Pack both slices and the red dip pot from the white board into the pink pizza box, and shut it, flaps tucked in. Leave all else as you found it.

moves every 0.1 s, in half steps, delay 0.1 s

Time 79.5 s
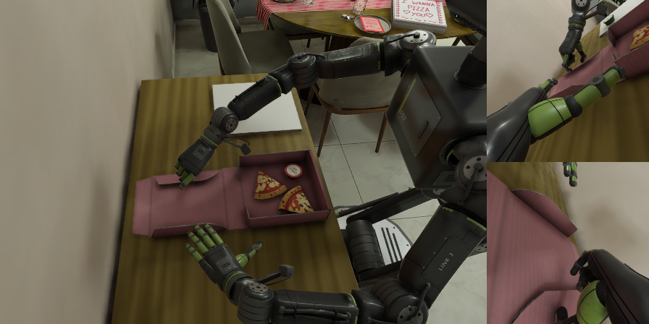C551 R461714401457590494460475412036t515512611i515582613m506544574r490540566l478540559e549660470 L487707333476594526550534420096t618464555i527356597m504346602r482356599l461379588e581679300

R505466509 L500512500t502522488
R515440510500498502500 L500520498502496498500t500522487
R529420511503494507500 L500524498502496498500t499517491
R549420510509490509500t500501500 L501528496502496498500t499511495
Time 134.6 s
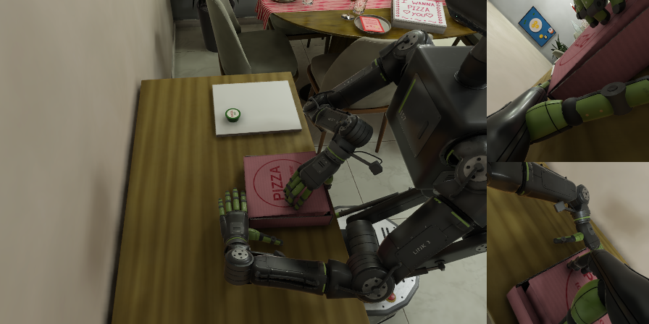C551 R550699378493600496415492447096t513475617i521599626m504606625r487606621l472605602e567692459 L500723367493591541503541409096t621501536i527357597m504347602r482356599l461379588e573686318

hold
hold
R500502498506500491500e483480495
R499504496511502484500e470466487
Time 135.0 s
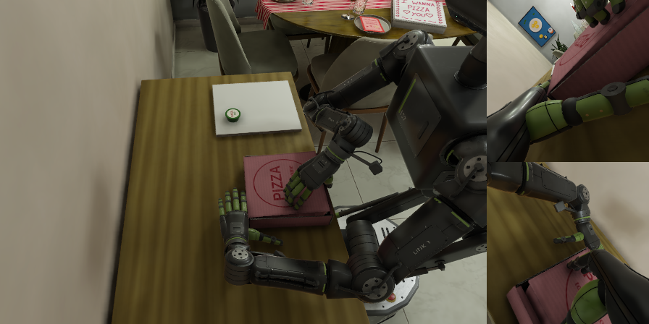C551 R550699378496600498415495447096t513474617i521599626m504606625r487606621l472605602e566690459 L500723367493591541503541409096t621501536i527357597m504347602r482356599l461379588e573686318

R497506495511502480500e470464487
R498508498511502482500e475470492
Rm500501500e486480498
R504504503503500496500
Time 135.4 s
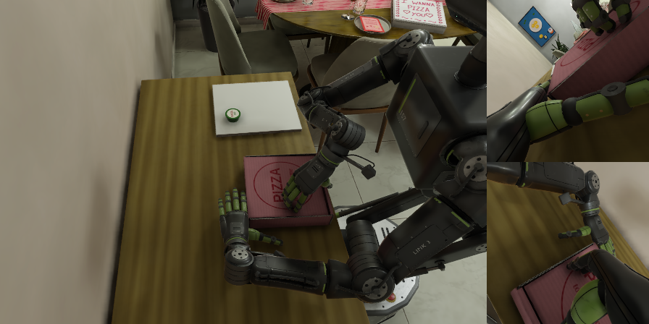C551 R549700377507600505415508448096t513474617i521598627m504606625r487606621l472605602e560684457 L500723367493591541503541409096t621501536i527357597m504347602r482356599l461379588e573686318

hold
hold
R502484502e486482500 L488486488
R501460506e469458503 L476474472500498500500
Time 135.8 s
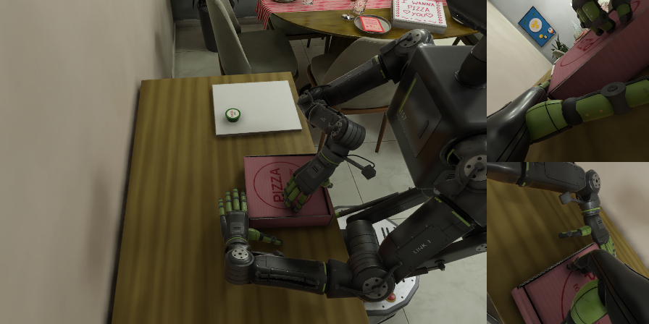C551 R550699377507600505415509448096t513474617i521598627m503607625r487606621l472605602e559682457 L499722366493591541503541409096t621501536i527357597m504347602r482356599l461379588e572685318

R495436519495498505500t501503502e457432527 L483458445500496500500
R492426537490496513500t502506503e456418558 L501450421
R489430553487492520500t502507503e468420584 L508444410
R488440563484492524500t501504502e488444597 L510446411
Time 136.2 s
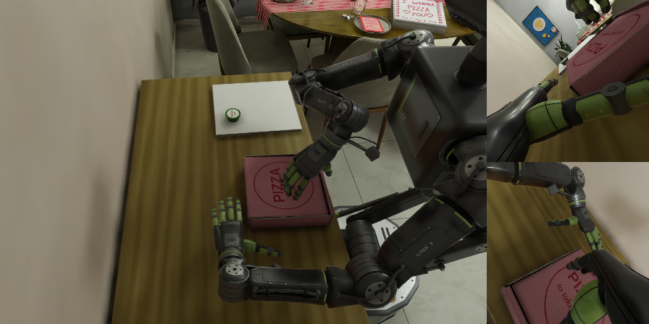C551 R547685384498600499416498445096t515480620i521598627m504607625r487606621l472605602e551666467 L497713350492591541505541409096t621501536i527357597m504347602r482356599l461379588e572679311

R485446566482492523500e508472599 L510446414
R484448564482492523500t500502501 L509450416
R486458550487492520500 L507458430
R492470535492494513500 L506468448
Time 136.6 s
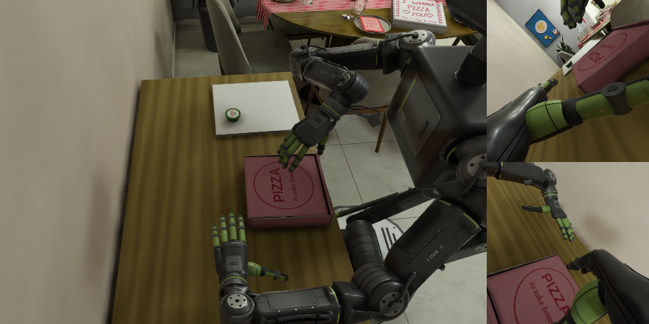C551 R543675396482597486422477442096t515482621i521598627m504607625r487606621l472605602e554662487 L498703333492591541504541409096t621501536i527357597m504347602r482356599l461379588e571672305

R497484520497498508500 L504482474
L501494492
hold
hold
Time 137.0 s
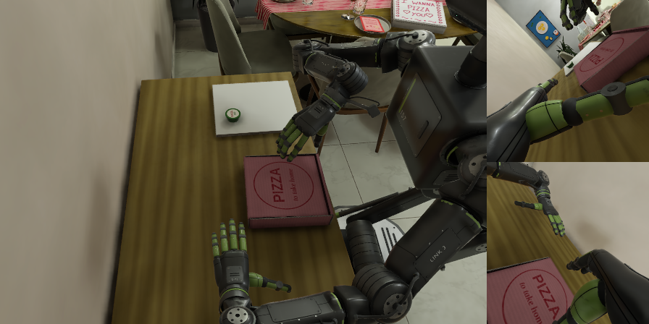C551 R542673398479597485423474441096t515483621i521598627m504607625r487606621l472605602e556661490 L499701329492591541504541409096t621501536i527357597m504347602r482356599l461379588e571670304

hold
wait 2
L501496504
hold
hold
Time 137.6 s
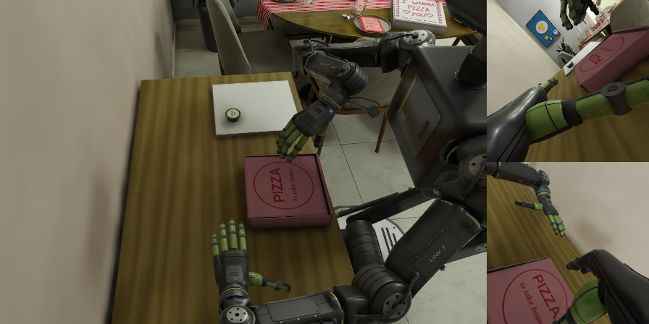C551 R542673398479597485423474442096t515483621i521598627m504607625r487606621l472605602e555661490 L499701329492591541504541409096t621501536i527357597m504347602r482356599l461379588e571670304

hold
hold
hold
hold
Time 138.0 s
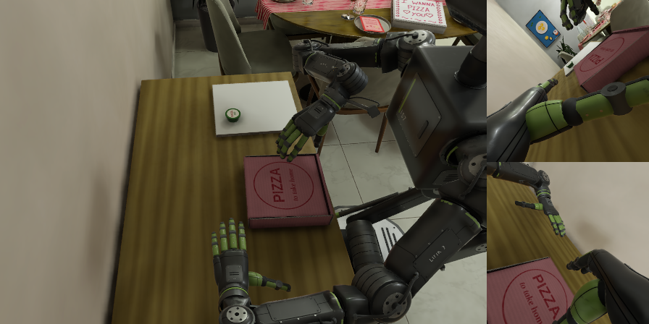C551 R542673398479597485423474442096t515483621i521598627m504607625r487606621l472605602e555661490 L499701329492591541504541409096t621501536i527357597m504347602r482356599l461379588e571670304

hold
hold
hold
hold
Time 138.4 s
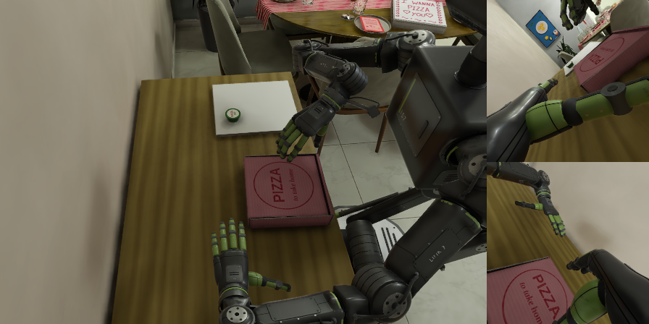C551 R542673398479597485423474442096t515483621i521598627m504607625r487606621l472605602e555661490 L499701329492591541504541409096t621501536i527357597m504347602r482356599l461379588e571670304

done
